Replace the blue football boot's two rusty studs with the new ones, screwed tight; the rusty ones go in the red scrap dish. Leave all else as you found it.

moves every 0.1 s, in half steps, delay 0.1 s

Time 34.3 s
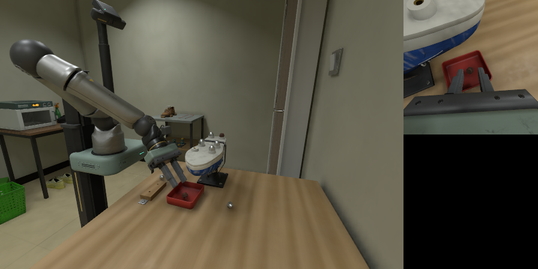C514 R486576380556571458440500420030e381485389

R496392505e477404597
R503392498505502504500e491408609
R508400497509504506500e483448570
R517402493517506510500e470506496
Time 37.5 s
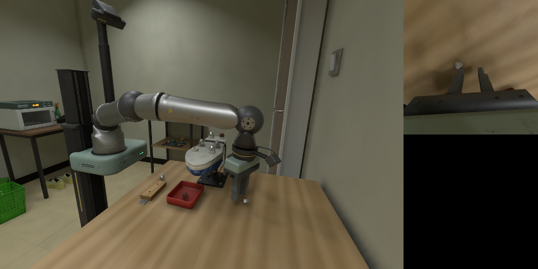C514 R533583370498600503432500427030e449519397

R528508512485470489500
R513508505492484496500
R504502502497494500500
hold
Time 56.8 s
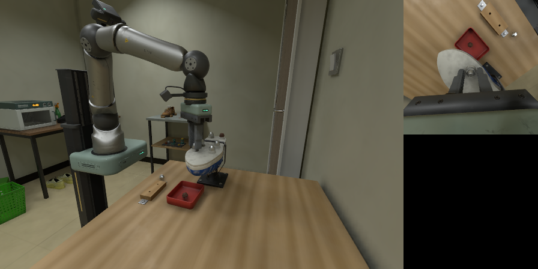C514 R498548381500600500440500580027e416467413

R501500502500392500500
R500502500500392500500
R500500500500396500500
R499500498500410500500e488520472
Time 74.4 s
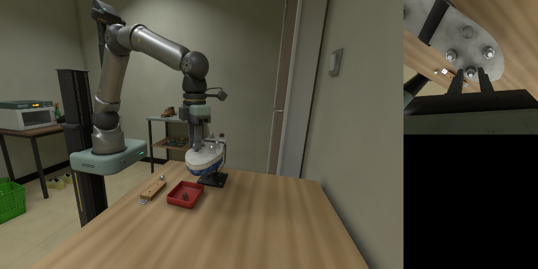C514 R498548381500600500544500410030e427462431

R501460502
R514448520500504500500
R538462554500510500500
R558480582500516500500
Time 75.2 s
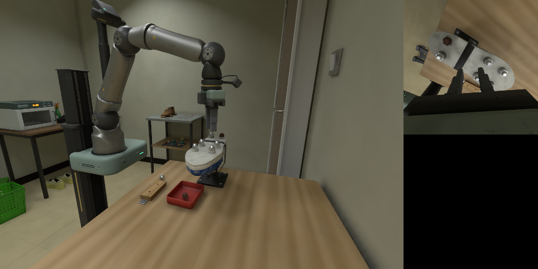C514 R513538402500600500531500405030e432461440

R539516558500510500500
R520518532500506500500e514508502
R509512513
hold
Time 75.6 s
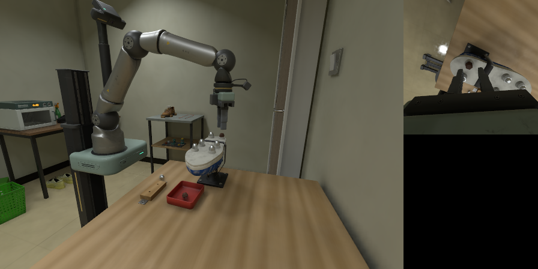C514 R522541416500600500522500402030e438464443

hold
R498516501500502500500
R498534501
R500534500
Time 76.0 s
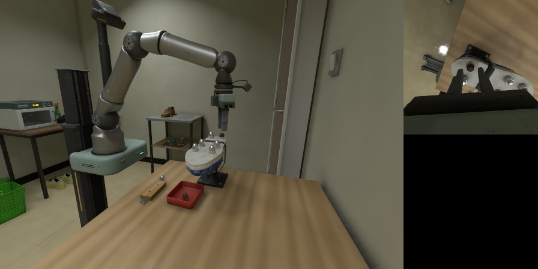C514 R522543416500600500521500402030e438464443

R499524498
hold
R500504500
hold
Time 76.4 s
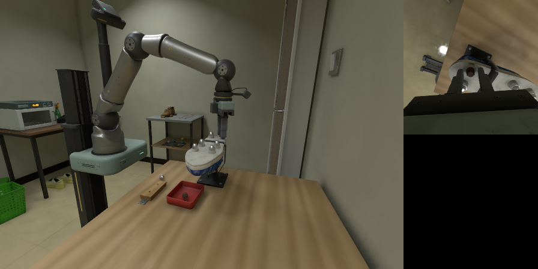C514 R522548416500600500521500402030e439465443

R500500500500500500470
hold
hold
hold
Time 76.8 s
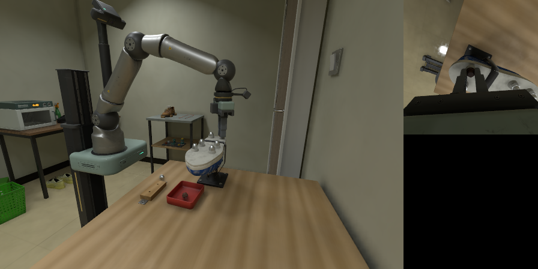C514 R522548416500600500521500402016e439465443

R500500500500476500500
R500500500500432500500
R500500500500400500500
R500500500500392500500
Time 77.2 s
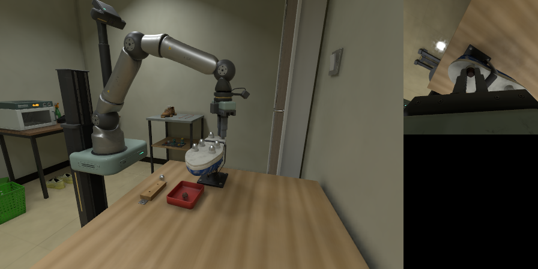C514 R522548416500600500543500410016e439465442

R500500500501390502500e492504471
R500500500501390502500
R500500500502392499500
R500500500502392499500
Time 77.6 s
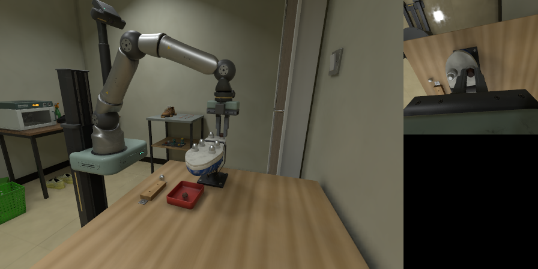C514 R522548416500600500596500471016e438466436

R500500500500390500500
R500500500500390500500e493510473
R500500500500392500500
R500500500500392500500
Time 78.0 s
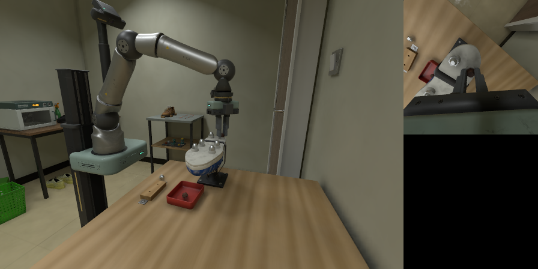C514 R522548416500600500586500552016e436467431

R500500500500392500500
R500500500500392500500e495512469
R500500500500390500500
R500500500500390500500
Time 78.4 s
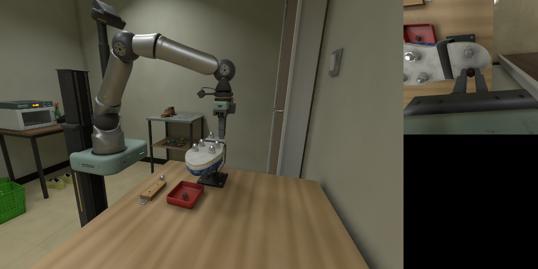C514 R522548416500600500520500598016e435469426

R500500500500392500500
R500500500500392500500
R500500500500392500500e496518466
R500500500500390500500
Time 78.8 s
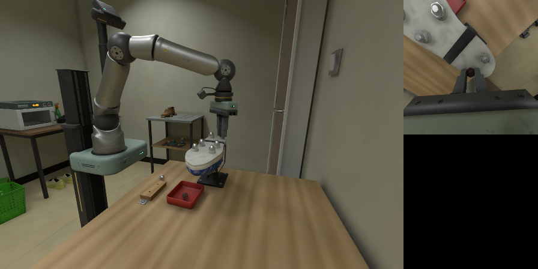C514 R522548416500600500441500581016e434472420

R500500500500390500500
R500500500500392500500
R500498500500392500500e495524469
R500498500500392500500
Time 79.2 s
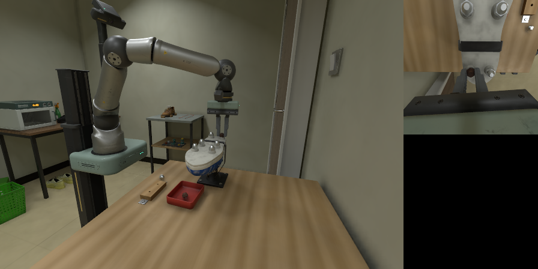C514 R522548416500600500401500510016e433476413

R500498500502400499500
R500498500502418499500
R500498500500446500500
R500498500500476500500
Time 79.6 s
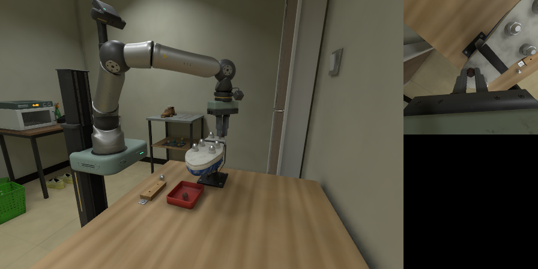C514 R522548416500600500419500441016e433481408

hold
hold
R500498500500504500511
R500498500500516500500
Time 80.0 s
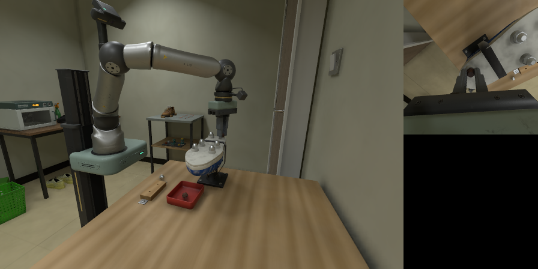C514 R522548416500600500426500432016e433481407

R500500500500552500500e499492508
R500502500500588500500
R498502501500604500500
R498500501500608500500
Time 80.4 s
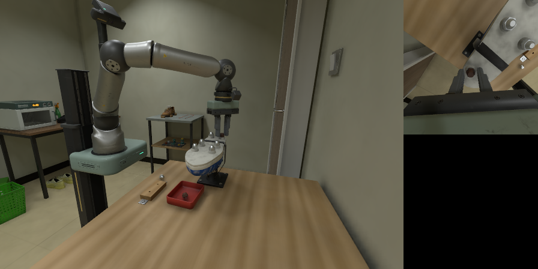C514 R522548416500600500406500465027e433479409

R500500500500610500500e501480526
R500500500500608500500
R500500500500608500500
R500500500500608500500
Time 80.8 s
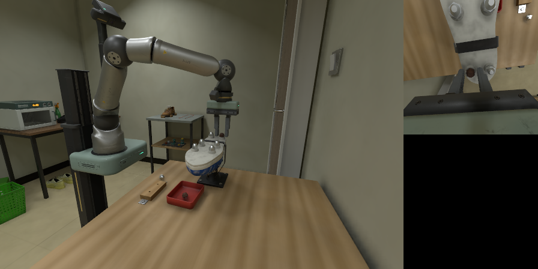C514 R522548416500600500411500545027e433474416

R502500499500608500500
R500500500500608500500e504488524
R500500500500608500500
R499502498501608502500
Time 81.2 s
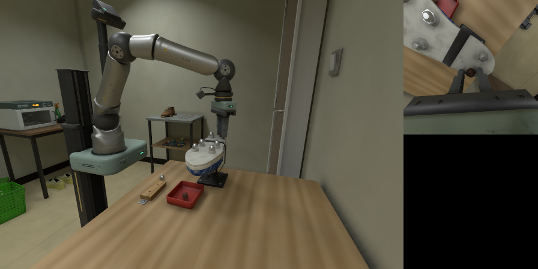C514 R522548416500600500472500596027e434470422

R500500500501606502500
R500500500498608501500
R500498500498608501500e503490522
R500500500500608500500
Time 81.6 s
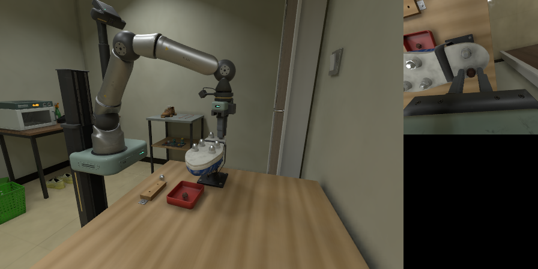C514 R522548416500600500552500585027e435468429

R499502498500608500500
R500500503500608500500
R500500500500608500500
R502500499500608500500
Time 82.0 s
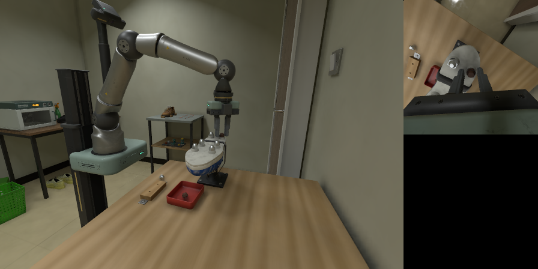C514 R522548416500600500598500520027e437466434

R500500500500608500500e505496518
R500500500500606500500
R499500498498608501500
R501500502498604501500
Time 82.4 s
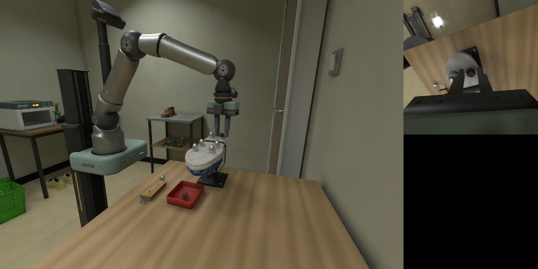C514 R522548416500600501581500442027e438465438

R501500502500590500500
R500500500500570500500
R500500500500538500500
R500500500500512500500
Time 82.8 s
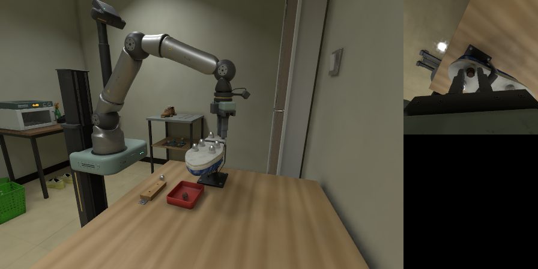C514 R522548416500600500526500404027e440465443

hold
R500500500500498500473
hold
hold
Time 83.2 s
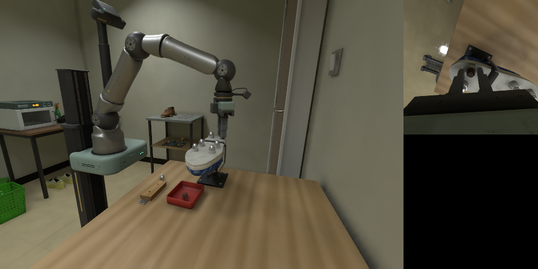C514 R522548416500600500521500402026e440465443

hold
R500502500500494500500
R500500500500454500500e494502485
R500500500500412500500
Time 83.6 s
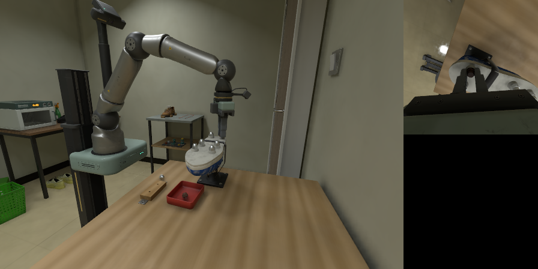C514 R522548416500600500523500403016e440465443

R500500500500394500500
R500500500500392500500
R500500500502392499500
R500500500502392499500e490504472
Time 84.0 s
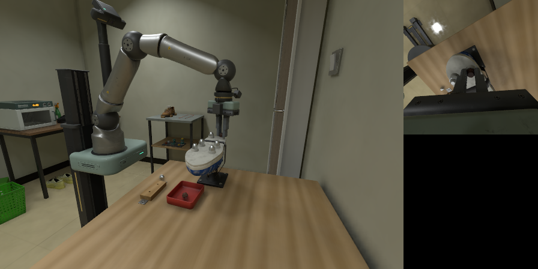C514 R522548416500600500583500444016e438465439

R500500500500390500500
R500500500500392500500
R500500500500392500500
R500500500502392499500
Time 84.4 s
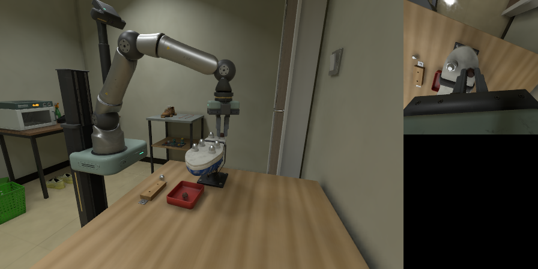C514 R522548416500600500597500523016e437466434

R500498500502392499500e491508470
R500498500500390500500
R500498500500390500500
R500498500500392500500
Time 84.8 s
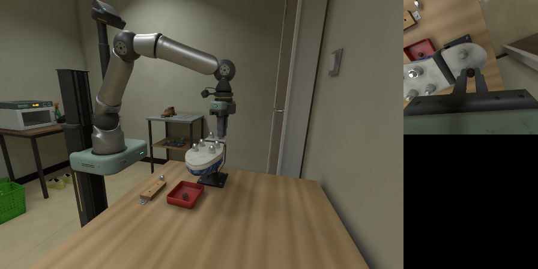C514 R522548416500600500549500587016e435468428

R500498500500392500500e493514469
R500498500500392500500
R500498500502390499500
R500498500500390500500
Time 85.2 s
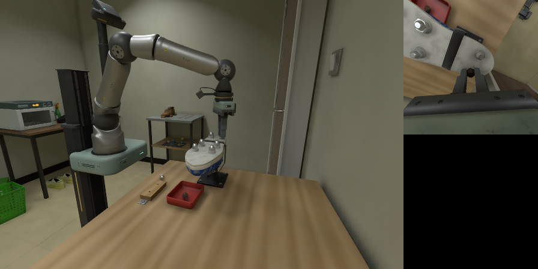C514 R522548416500600500468500595016e434471422

R500498500500392500500
R500498500500392500500e494520467
R500496500500390500500
R500496500500390500500
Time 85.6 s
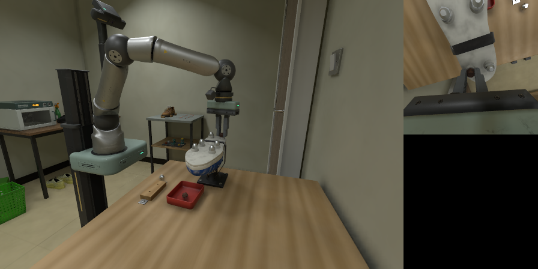C514 R522548416500600500409500541016e433474416

R500496500502392499500
R500496500502394499500e498524470
R500496500500410500500
R500496500500430500500
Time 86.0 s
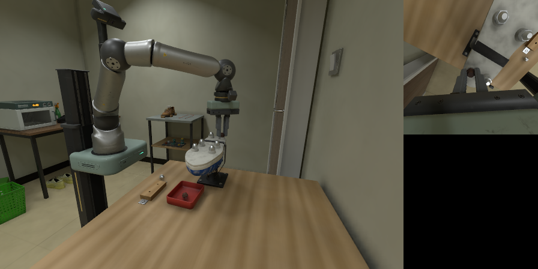C514 R522548416500600500408500460016e433479409

R500496500500462500500
R500496500500488500500
hold
hold
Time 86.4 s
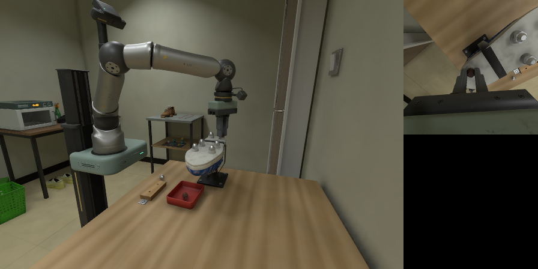C514 R522548416500600500426500433016e433481407

R500500500
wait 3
R500498500500504500511
R500496500500514500500
R498496501500550500500
R498500501500588500500
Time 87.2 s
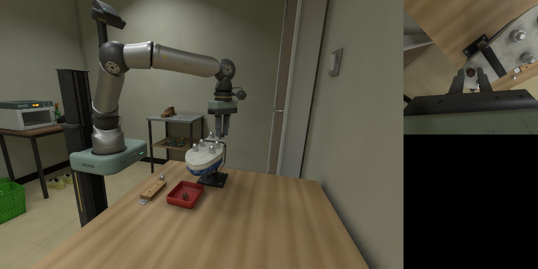C514 R522548416500600500423500436027e433481407

R500502500500606500500
R500500497500608500500e502482523
R500500500500608500500
R500500500500608500500
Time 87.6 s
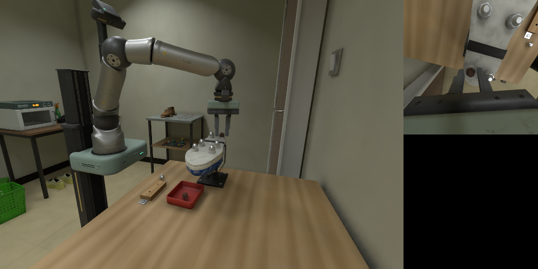C514 R522548416500600500400500505027e433476413

R500500500500608500500
R499500498501608502500
R500500500500608500500e504486524
R501500502500608500500
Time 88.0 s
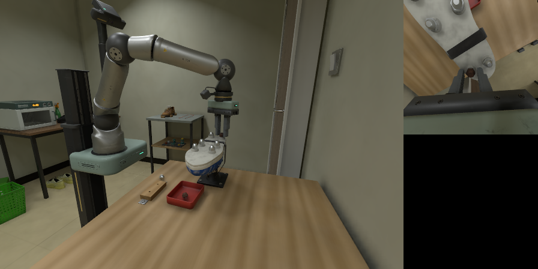C514 R522548416500600500436500577027e434472420

R500500500500608500500
R500500500500608500500
R498500501500608500500
R500502500500608500500
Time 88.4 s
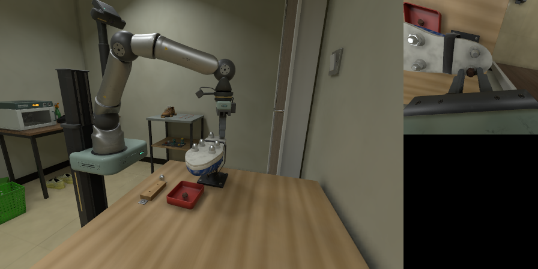C514 R522548416500600500513500599027e434468426

R500500500500606500500e507494520
R500500500501606502500
R499500498501608502500
R501500502500608500500
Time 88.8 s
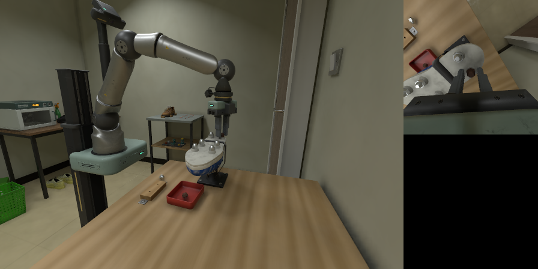C514 R522548416500600500582500558027e436467431

R500500500500608500500
R500502500500608500500
R500500500498608501500e505496518
R500500500498608501500
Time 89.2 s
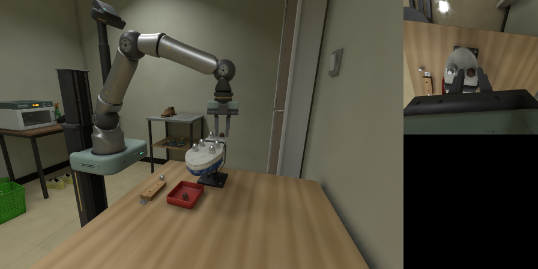C514 R522548416500600501598500479027e438465437

R502500499500608500500
R501500502500606500500
R500500500500590500500
R500500500500568500500
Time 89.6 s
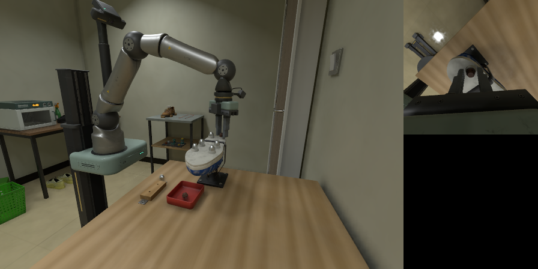C514 R522548416500600500551500414027e439465441

R500500500500538500500
hold
hold
R499500498500500500473
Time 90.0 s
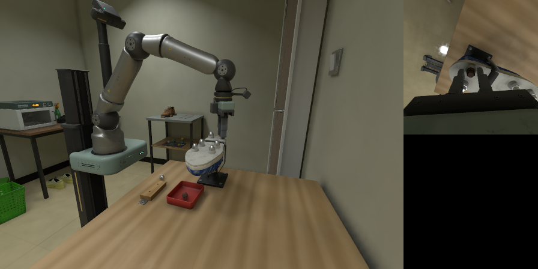C514 R522548416500600501521501402027e440465443

hold
hold
hold
R500500500500492500500
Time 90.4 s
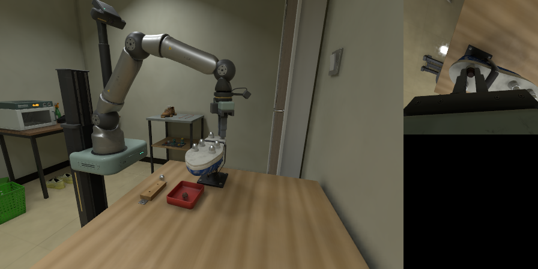C514 R522548416500600501521501402016e440465443

R500500500500454500500
R500500500500412500500e492502479
R500500500500394500500
R500500500500392500500
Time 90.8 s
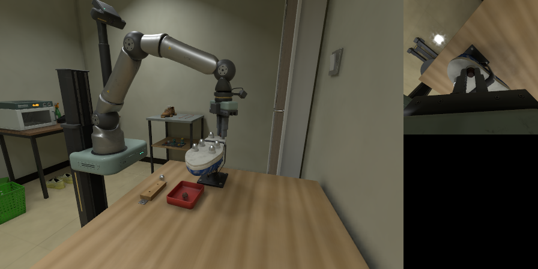C514 R522548416500600500562500421016e439465441

R500500500500392500500
R500500500500390500500e490504472
R500500500500390500500
R500500500502392499500
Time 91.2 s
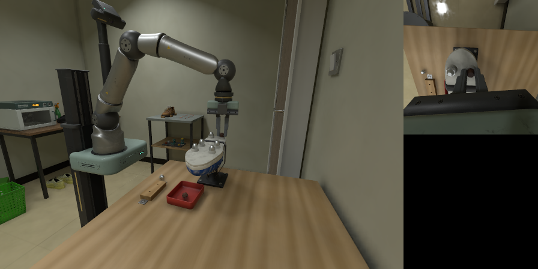C514 R522548416500600500600500493016e437466436

R500498500500392500500
R500498500500392500500
R500498500500392500500
R500498500500390500500e491510470
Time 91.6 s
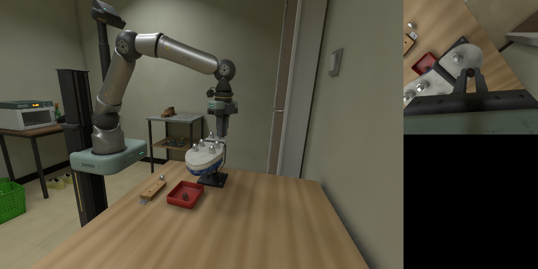C514 R522548416500600500573500568016e436467431

R500498500500390500500
R500498500502392499500
R500498500500392500500
R500498500500392500500
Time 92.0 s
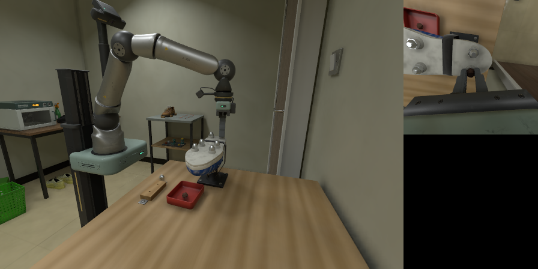C514 R522548416500600500499500600016e435469425

R500498500500390500500e494516467
R500498500500390500500
R500496500501392502500
R500496500500392500500
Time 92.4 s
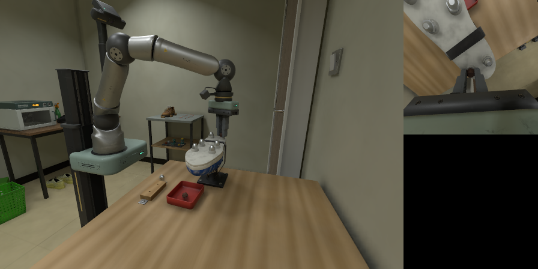C514 R522548416500600500425500566016e433472419

R500496500502390499500
R500496500500390500500e497524468
R500496500500392500500
R500496500502394499500
